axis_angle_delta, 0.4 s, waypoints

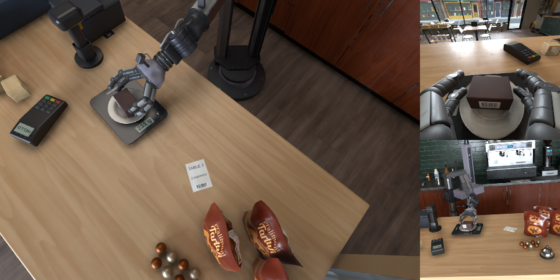R 888 -559 72, 58 -74 -34, -79 -62 0, 91, tips 19 -54 147, 18 54 147, -18 53 146, -18 -53 147. Camera 1324 -339 746, -40 5 -92, 5 100 3

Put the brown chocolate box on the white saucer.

position: -0.9 1.1 0.3; rotation: -0.73 -0.28 -0.62 1.1; thumb: 0.0 0.0 0.0; index: 0.0 0.0 0.0; middle: 0.0 0.0 0.0; ring: 0.0 0.0 0.0
